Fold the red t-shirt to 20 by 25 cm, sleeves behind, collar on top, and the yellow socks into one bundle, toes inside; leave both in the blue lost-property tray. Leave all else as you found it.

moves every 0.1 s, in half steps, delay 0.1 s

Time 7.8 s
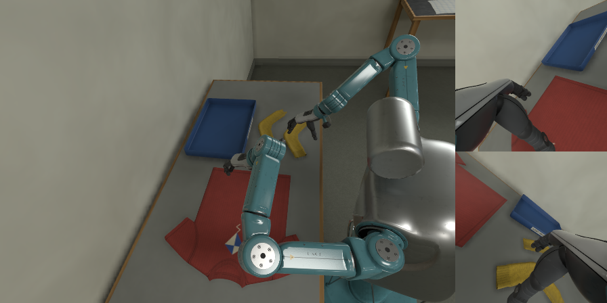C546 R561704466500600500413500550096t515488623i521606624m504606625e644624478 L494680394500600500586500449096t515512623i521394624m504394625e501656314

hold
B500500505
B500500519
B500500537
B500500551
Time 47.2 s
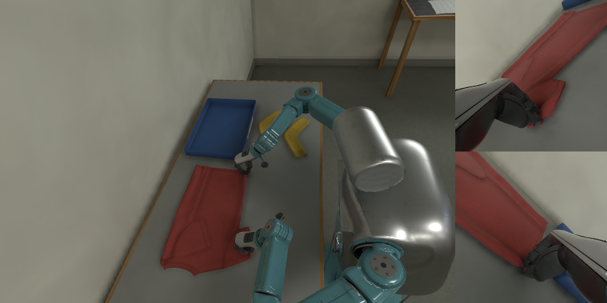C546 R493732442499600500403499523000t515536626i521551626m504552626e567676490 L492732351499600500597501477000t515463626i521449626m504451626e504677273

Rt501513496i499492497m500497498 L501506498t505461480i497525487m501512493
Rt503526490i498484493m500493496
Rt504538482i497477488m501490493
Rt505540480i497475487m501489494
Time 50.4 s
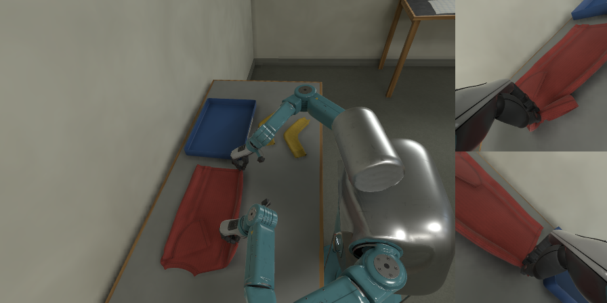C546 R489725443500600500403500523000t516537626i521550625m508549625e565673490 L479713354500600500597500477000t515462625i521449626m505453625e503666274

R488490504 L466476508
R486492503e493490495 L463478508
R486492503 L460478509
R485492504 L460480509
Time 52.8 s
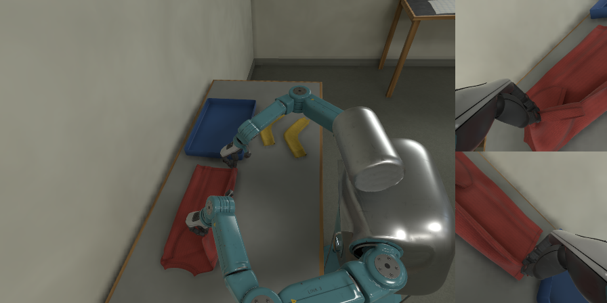C546 R479723445511599498403511522000t516537625i521550625m508550625e557670484 L452709360506600498597494477000t515462625i521449626m505453625e499665287

R485508504497500491500 L464522507499500497500
R485508504497500491500 L464522507499500494500
R486508503498500489500 L467524509499500494500
R486508503498500489500 L468524507499500494500
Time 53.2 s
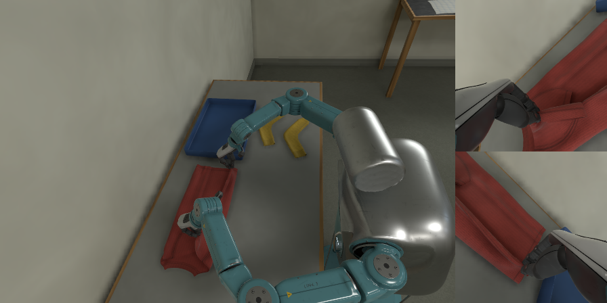C546 R477724446519598496404519522000t516537625i521550625m508550625e553671481 L445714361510599498597490477000t515461625i521449626m505453625e498668292

R485508504498500489500 L467526506499500494500
R485508504497500486500 L468526507499500494500
R483510503496500485500 L470528509499500494500
R484510501497500486500 L471530507499500494500
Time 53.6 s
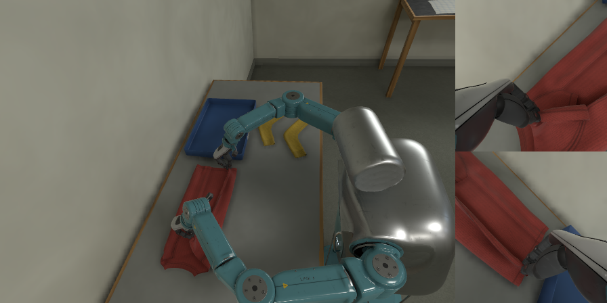C546 R474726447528596493407529522000t516537625i521550625m508550625e548671477 L438719363515599497596485477000t515461625i521450626m505453625e496671300

R486512503497500486500 L472532505499500494500
R488512504497500486500 L475530505498500496500
R488510504498500489500 L479526505498500496500
R492508502498500492500 L485520504499500497500
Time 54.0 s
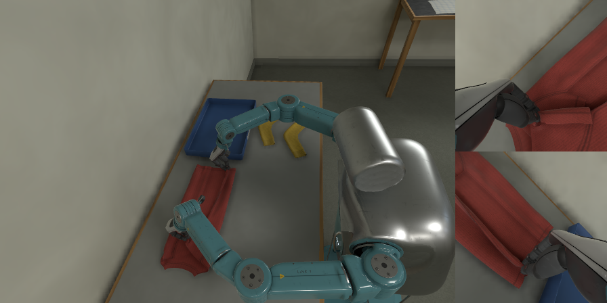C546 R471728447538592491410539521000t516537625i521550625m508550625e543672472 L433726364519598495596481477000t515460625i521450626m505452625e496674307

R494506501499500494500 L489512502
L494506501500500500500t505464481
hold
hold
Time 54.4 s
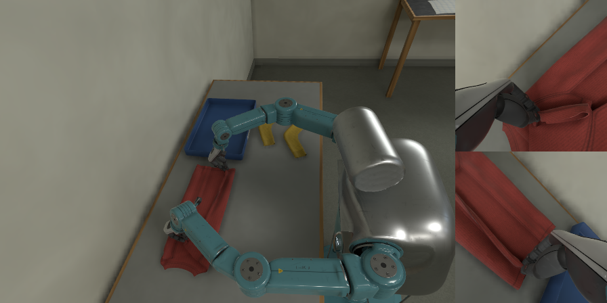C546 R470729447541591491412542520000t516537625i521550625m508550625e541673470 L431728365520598495595479477000t515460625i521450626m505452625e496675310

hold
hold
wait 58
R494500501 L497502501
R492502502 L496502502
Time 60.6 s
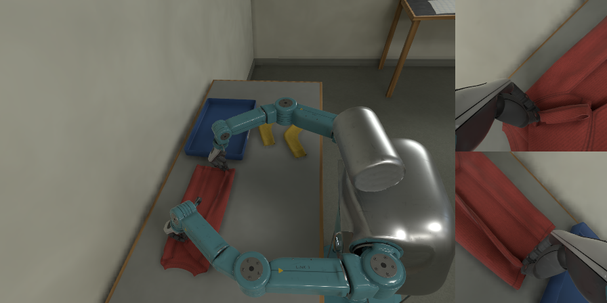C546 R470729447541591491412542520000t516537625i521550625m508550625e541673470 L431728365520598495595480477000t515460625i521450626m505452625e496675310

R489502502 L496504502
R491502503 L496502502
R494502501 L496502499
hold
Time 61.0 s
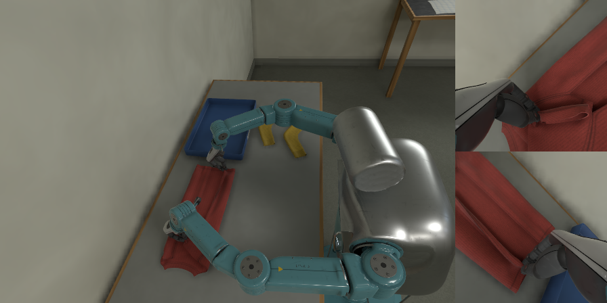C546 R468729448541591491412542520000t516537625i521550625m508550625e540673468 L430729365520598495595480477000t515460625i521450626m505452625e496675311

L500500500
hold
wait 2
R499498502t504537481i497477488e500492500 Lt505465482i497524487m500510493
R497498501t502523490i499490495m497497497 L497498501t503479490i499511495m500500497
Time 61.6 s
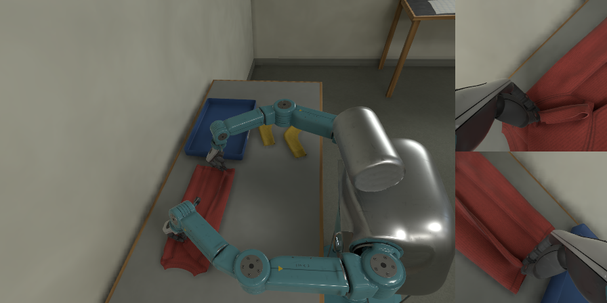C546 R468730448541591491412542520000t516537625i521550625m508550625e540673468 L430729365520598495595480477000t515460625i521450626m505452625e496675311

R497496501501500503500t500497498i500511500m497514500 Lt501505499i500490500m499481502
R497498501t499480500i500523501m497525502 L497498501501500503500t500522500i499478501m498478501e499492497
R496496502501500503500t500475500i499525499m498527501 L497498501t500526500i500474499m499475500
R497496501501500503500t500480500 L497496501501500503500i499480499m500486499
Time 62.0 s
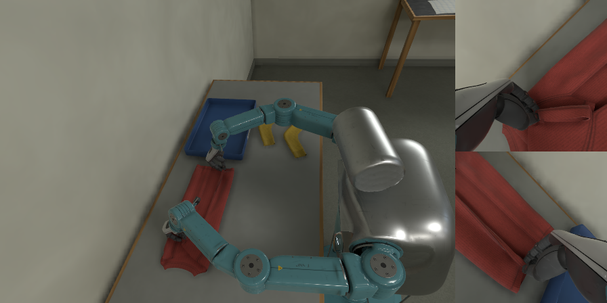C546 R468729448540591491411541521021t515529625i521564626m505567626e540672468 L429728365519598495595481477020t515470624i522436626m504434626e496674311

R497496501501500503500t500493499i500508499m499506499 Lt500508500i500492499
R497498501501500503500t500499500i500501500m500501500 L497498501501500503500t500501500
R497498501502500504500 L496498499i500501500
R500498500
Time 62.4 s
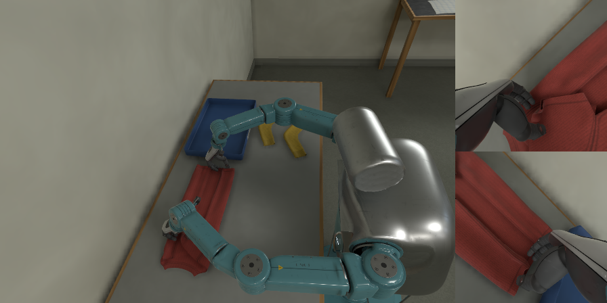C546 R467728448538592491410539521045t515517624i521577625m504577625e540672469 L429728365517598496596482477045t515483624i521423625m504424625e496674311

R500498500 L499498502
R500500500499500502500
R500500500
hold
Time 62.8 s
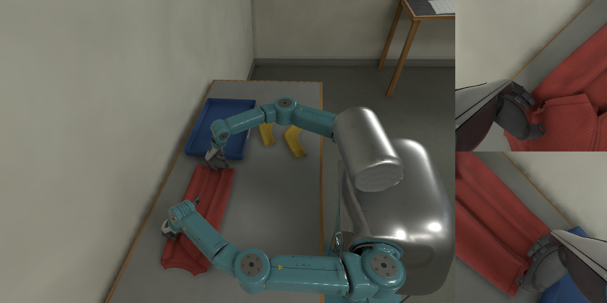C546 R467728448536593492410537521044t515517624i521576625m504577625e541672470 L428728365517598496596482477044t515483624i521424625m504424625e496674311

hold
hold
R500494500501500503500 L500494500501500503500
R500488500503500507500 L498486499501500506500
R497478501504500512500 L498478499503500507500
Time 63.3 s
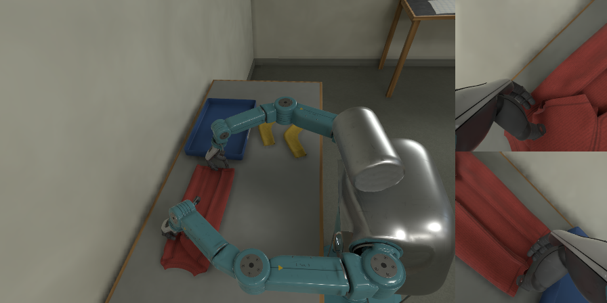C546 R467727448534594492409535521044t515517624i521576625m504577625e542671471 L428726365515599496596484477044t515483624i521424625m504424625e496674310

R497472501503500517500 L500474500503500507500
R497466501504500519500 L500468500503500509500
R497462501504500522500 L503462499502500511500
R494460501505500525500 L509462504502500511500
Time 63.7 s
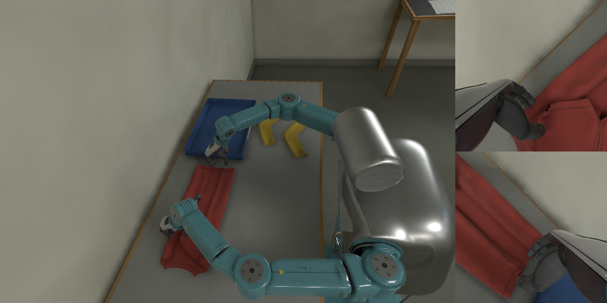C546 R466720448521598495405521522044t515517624i521576625m504577625e546669475 L428720365509600498597491477044t515483624i521424625m504424625e496671306

R492460504505500525500 L516464508502500511500
R492466504504500522500e516486516 L520468514502500508500
R495470504505500518500e515486513 L520472514503500507500
R497478505503500514500e512490511 L518480512501500506500
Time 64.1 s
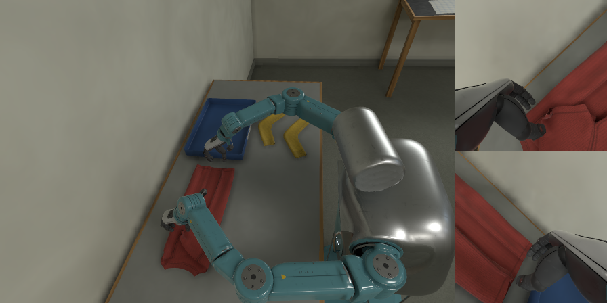C546 R463713449505600499403505523044t515517624i521576625m504577625e550666479 L432713368502600500597498477044t515483624i521424625m504424625e496668302

R496484502503500509500 L514484507
L508494503
R499496502 L503498502502500501500
R499500502499500502500
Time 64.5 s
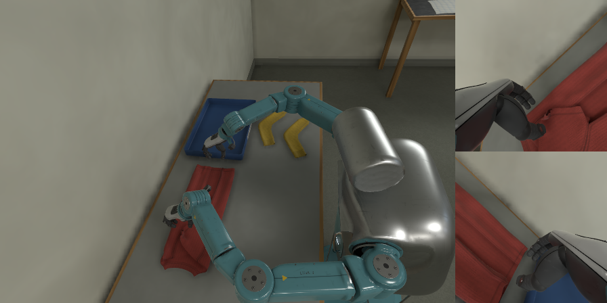C546 R463711450500600500403500522044t515517624i521576625m504577625e551665480 L434711369500600500597500477044t515483624i521424625m504424625e496667301

L500500500500500500500
hold
R498500499500498500500t500505500i500496500m500496500 L502500504500502500500t500495500i500504500m500505500
R496500499503494499500 L508500510499506502500
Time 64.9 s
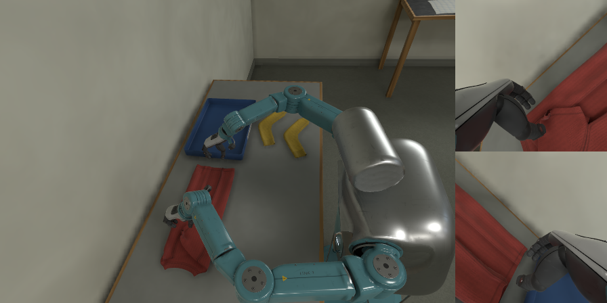C546 R463711450500600500402500522042t515518624i521575625m504576625e551666480 L434711369500600500597500477043t515482624i521424625m504425625e496667301

R490500500503490499500m500496500 L514500519497510501500i500504500e501492506
R484500501504484501500t500508499i500496500 L521500529497516501500t501493499i500504499m500502499
R482502502506480502500t500501500i500499500 L527500535496520502500t500499500i500501500m499500500
R479504503506476502500t500506499i500496500m500498500 L532502541498524503500t500495500i500503500m500502500
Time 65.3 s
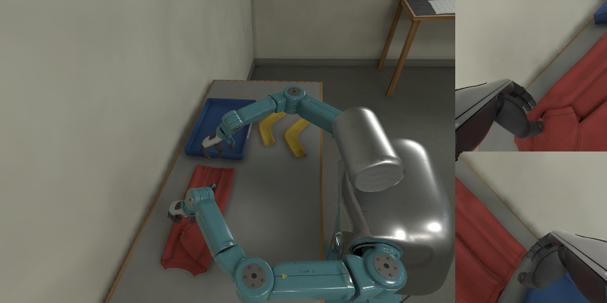C546 R460711450499600503401499511031t515525624i521570625m504572625e550666479 L438711374499600498594501466031t516476624i521429625m504429625e496666302

R477504501506474502500t500497500i500501500m500499500 L534502545498526503500t500502501i500499501m500499501
R477504501507474500500 L535500548496528502500
R477504501509474501500 L535500548496528502500t500503500m500499500
R480504501508474503500 L533502547496526502500
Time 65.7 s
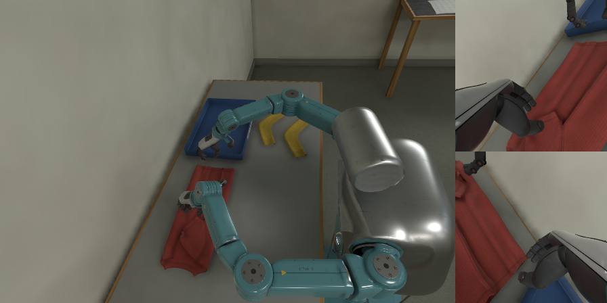C546 R455712451498600508400498492033t515523624i521571625m504571625e547667476 L445711384496600496586502448033t515477625i521429625m504429626e496667306

R480506501506472502500 L531502547496526502500e501494527
R482508502506472502500 L529502549496528502500
R481508499506474502500 L531502547496528502500
R483506500509474501500 L531502547496526502500
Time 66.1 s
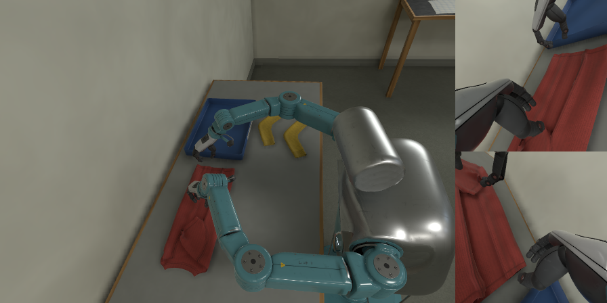C546 R451713451495599512404498473034t515522624i521571625m504571625e545669474 L452711394493600494574501432034t515478624i521429625m504429625e497666312

R484508499509474501500 L529502549496526502500
R487508498506474502500 L528502551498526503500
R488508499506474502500 L527504550498526503500
R489508498508474503500 L527504550496528502500
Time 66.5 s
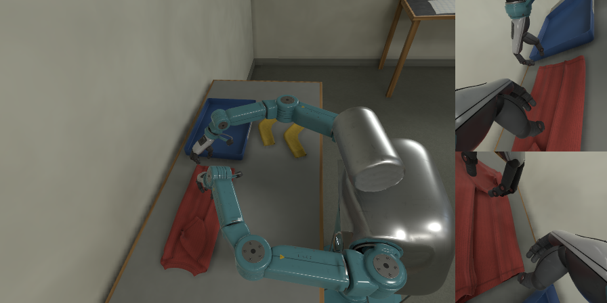C546 R447715451491598516411499454034t515522624i521571625m504571625e542671471 L458712405489599493559501420034t515478624i521429625m504429625e497667319

R489508498508474503500 L527504552497528505500
R489508498507472505500 L527504557498526506500e510500543
R492508497505472506500 L529508561498526506500e513500548
R492510497505474506500 L528510565498526506500
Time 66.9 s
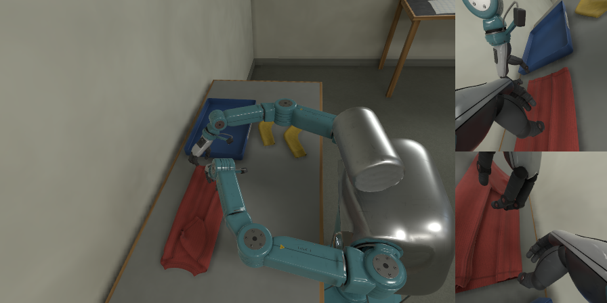C546 R445716451484597519422499437034t515522624i521571625m504571625e540673469 L463713417484599493542500409034t515478624i521429625m504429625e500668328

R491510496505474506500 L530512566498526506500
R492512494505474506500 L529516568498526506500
R493514495505474506500 L526520564500526507500
R493514495505474506500 L526522561500526507500
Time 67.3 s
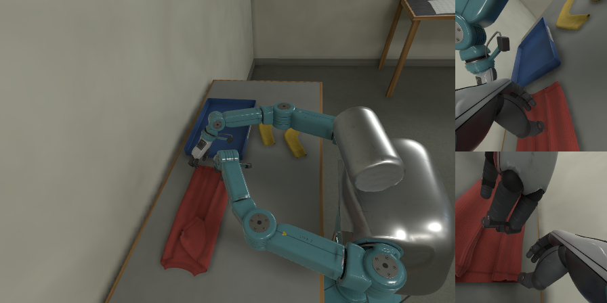C546 R443719450476595519435499424034t515522624i521571625m504571625e539676466 L469716431479598495524501403034t515478624i521429625m504429625e505671341

R493516495505474506500 L523524552498526506500
R497520498505474506500 L518528544498528506500
R497522498504476505500 L515530532500526507500
R498522499504478505500 L509528518501522506500
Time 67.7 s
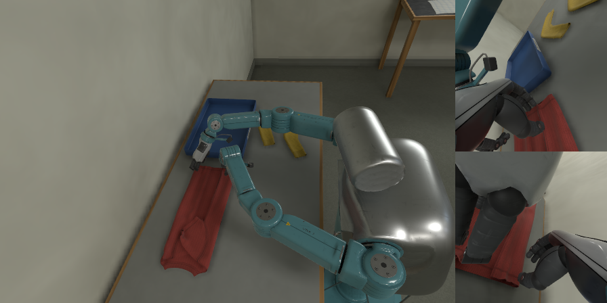C546 R442723449469594517451499413034t515522624i521571625m504571625e537679463 L473722440474597499505500400034t515478624i521429625m504429625e511675350

R499524497503484502500 L503528509499516504500
R500524500503492502500 L501528503
R500520500 L502522501
hold
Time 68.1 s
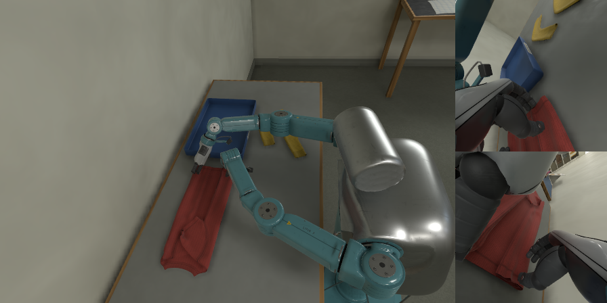C546 R442727449466593516458500409034t515522624i521571625m504571625e536681461 L474727442472596500498500400034t515478624i521429625m504429625e512679352

hold
R500500500
hold
L498502499
R500506500 L498508499
R500514500 L500514500
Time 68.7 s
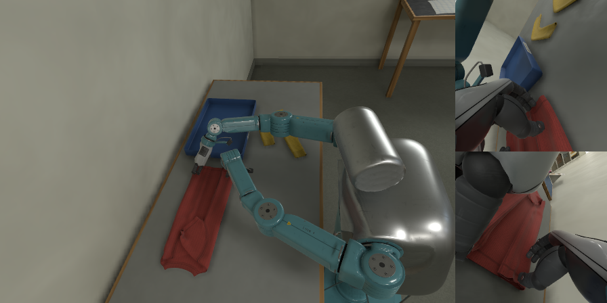C546 R442728449466593516458500409034t515522624i521571625m504571625e536682461 L473728442472596501498500400034t515478624i521429625m504429625e512679352

R500516500 L500516500
R500516500 L500516500
R500516500 L500516500
R500516500 L500514500
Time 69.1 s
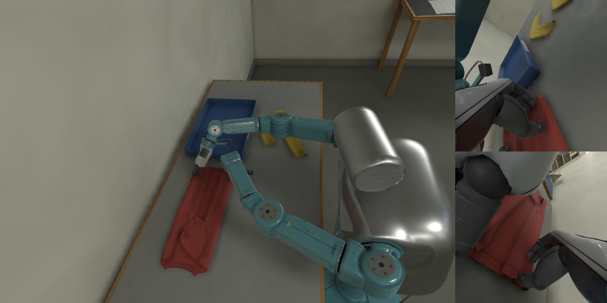C546 R442731449466593516457500409034t515522624i521571625m504571625e536684461 L473731442472596501498500400034t515478624i521428625m504429625e512681352

R500510500 L500512500
hold
Rm500501501 L498510499
Ri501501501
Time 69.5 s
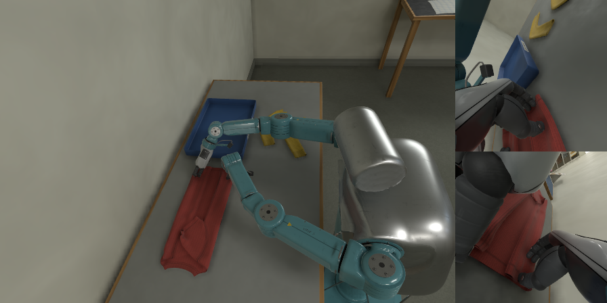C546 R442732449465592516457500409034t515522624i521571626m504572626e536684460 L474732442472596501498501400034t515478624i521429625m504429625e513681352

Rt500500501
hold
Rt500505500i501495500m500494500 Lt500495500i500504500m500505500
Rt500506500i501494500
Rt500506500m500494500 Lt500495500m500505500
R501510503t500505500i500494500m500494500 Lt500496500i501504500m500505500
Rt500505500i500494500m500494500 Lt500496500i501504500m500505500
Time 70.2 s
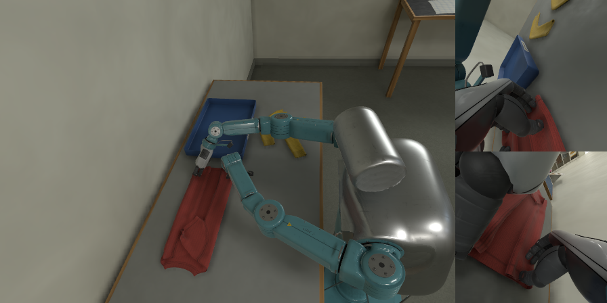C546 R442732448465592516458499409024t515527625i521567626m504566626e536684461 L474732442472596502498501400026t515474624i521431625m504434625e513682352

Rt500505500i500493500m500494500 Lt500496500i501505500m500505500
Rt501506499i500493499m500494499 Lt500495500i500505500m500505500
Rt501506499i500492499m500494499 Li500505500m500505500
Rt500505500i500493500m500494500 Lt500495500i500501500m500505500
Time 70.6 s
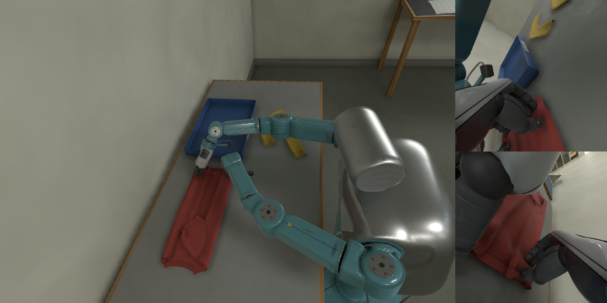C546 R442732448465592516458499409012t515533624i521560626m504558625e536684461 L474732442472596502498501400017t515470625i521435625m504440625e513682352

Rt500504500i500494500m500495500 Lt500495500i500499500m500505500
Rt500504500i500499500m500495500 Lt500495500m500505500
Rt500506500m500494500 Lt500494500m500506500
Rm500494499 Lt500494500m500506500
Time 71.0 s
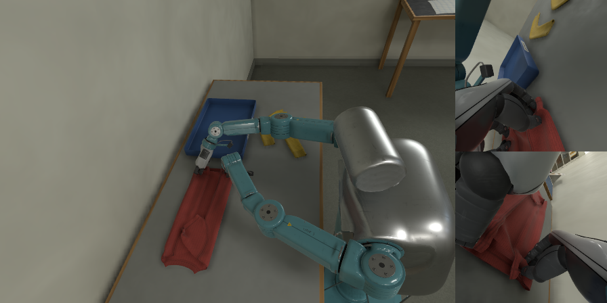C546 R442732448465592516458500409004t515536625i521557626m504553626e536684461 L474732442472596502498501400010t515465625i521435625m504446626e513682352

Rt500507499m500494499 Lt500494499m500506499
Rt501510497i500493498m500495498 Lt501493499m500505499
Rt503523491i500484494m501491495 Lt501492499
Rt504535483i499477490m501487492 Lt501491498i500503499m500504498
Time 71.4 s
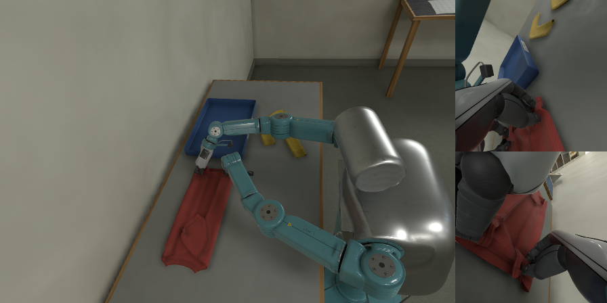C546 R442732449465592516458500409001t515538625i521556626m504551627e536684461 L474732442472596501498501400005t515462625i521435625m504450627e513681352

Rt505537481i498476489m501486492 Lt502479491i500512496m501508495
Rm500486492 Lt504467484i500520493m501513493
Lt505465481i500521492m501515492
Rt504537481i498478488
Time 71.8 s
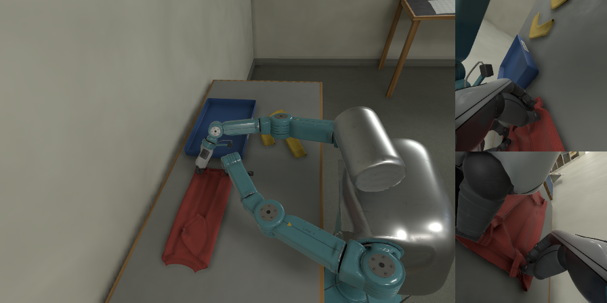C546 R442732449465592516458500409000t515538625i521553626m505549626e536684461 L473732442472596501498501400000t516459625i521441624m506449627e513681352

Rt505538481i498477488
hold
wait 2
R499504502m502489494 L500504500
R501496503 L500496500
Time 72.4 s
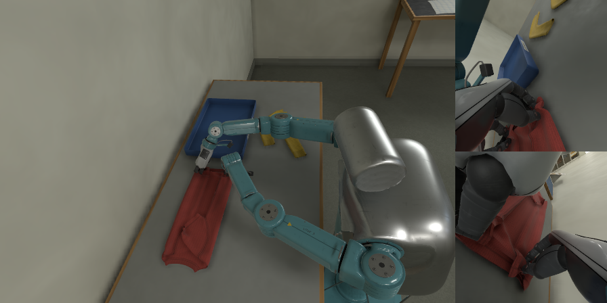C546 R442732449466592516458500409000t515539625i521554626m503547625e536684461 L473732442471596501498500400000t517458624i523441624m505450626e513681352

R499484502e501484506 L500484500
R499472502 L502474501
R501462503 L502464501
R502460501 L502458501e497470501
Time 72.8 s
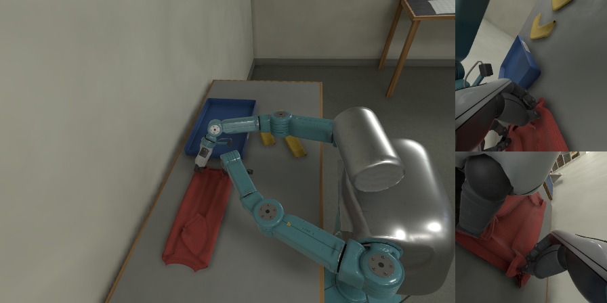C546 R442727449466593516458500409000t515540625i521554626m504547625e536680462 L473728442472596500498500400000t518457624i523441624m505453625e512679352

R502458501 L502458501
R500458500 L502458501
R501458503 L501458503
R501458503 L501458503
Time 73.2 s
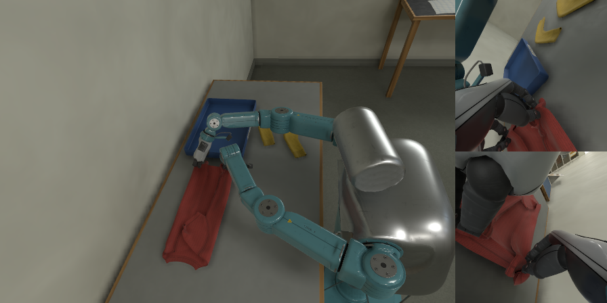C546 R442718449466593516458500409000t515540625i521554626m504547625e536676462 L474719442472596501498500400000t518456624i523441624m505454625e512673352

R501458503 L501458503
R501458503 L501458503
R501462503 L501462503
R501468503 L501468503
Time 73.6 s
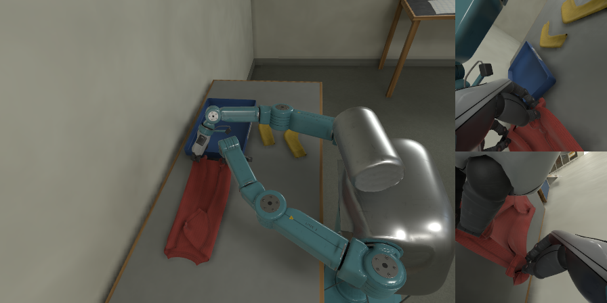C546 R442709450466593516458500409000t515540625i521554626m504547625e536672462 L474710443472596501498500400000t518456624i523441624m505454625e513668354

R501476503 L501476503
R499482502 L501484503
L500492500
R500498500
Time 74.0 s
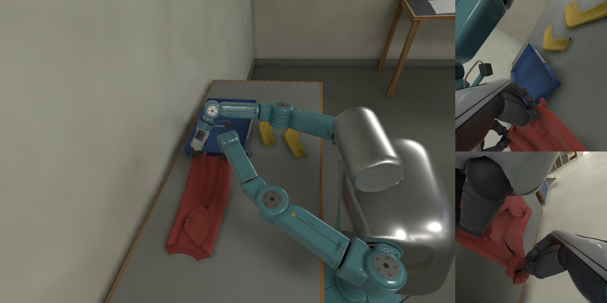C546 R442705450466593516458500409000t515540625i521554626m504547625e535669461 L474705443472596501498500400000t518456624i523441624m505454625e514666355

L500500500
hold
hold
hold
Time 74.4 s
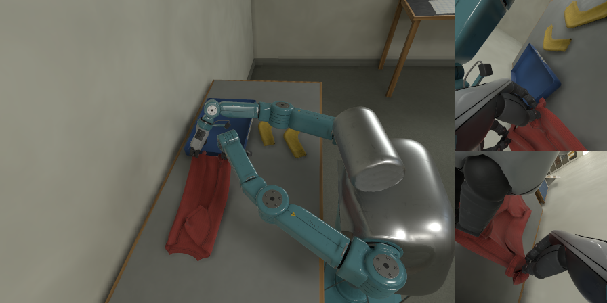C546 R442704450466593516458500409000t515540625i521554626m504547625e535669461 L474705443472596501498500400000t518456624i523441624m505454625e514666355

hold
B500494500
B500484500
B500473500
B501463500
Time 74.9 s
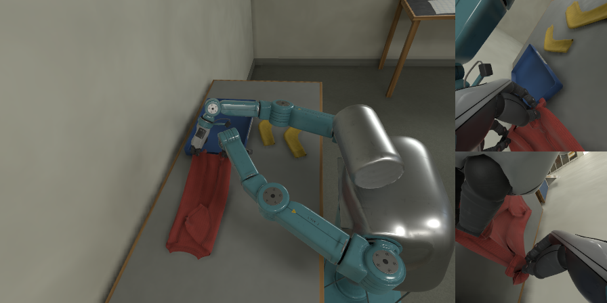C546 R444705456466593516457500409000t515540625i521554626m504547625e537669467 L475705449472596501498500400000t518456624i523441624m505454625e516666361

B501454500
B501447500
B501441499
B501437499
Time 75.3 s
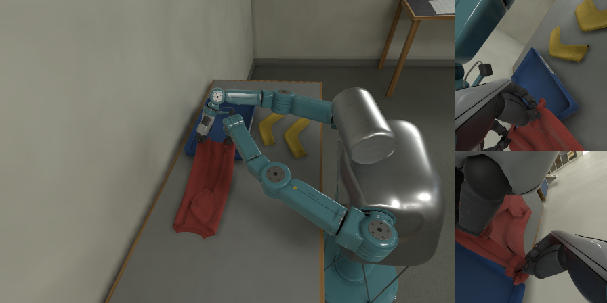C546 R449704479466593516457500410000t515540625i521554626m504547625e542669490 L480705472472596501498500400000t518456624i523441624m505454625e521666384

B501436500
L500500500 B502436500
B502437500
B501441500
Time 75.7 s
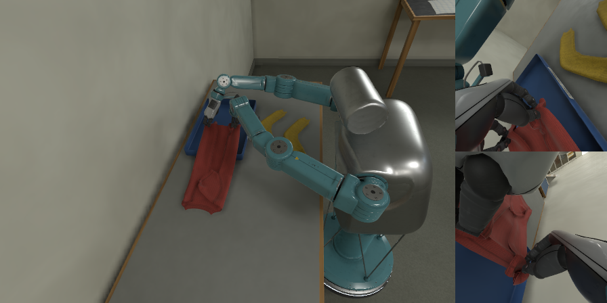C546 R455705507466593516457500410000t515540625i521554626m504547625e548669518 L487705500472596501498500400000t518456624i523441624m505454625e527666412

B501447500
B501454500
B501463500
B500472500
